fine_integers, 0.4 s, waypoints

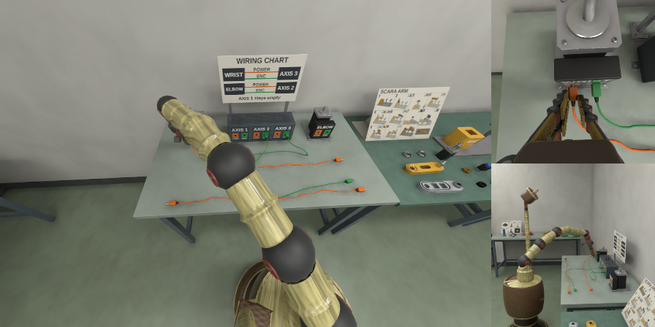R 582 667 72, 31 10 -95, 32 -95 0, 19. Camera 47 218 701, 58 15 -80, 26 -96 0
58152,66677,7221,-30082,-4897,-5020,1876

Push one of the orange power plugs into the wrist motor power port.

59514,67193,7167,-30000,-4876,-5306,14
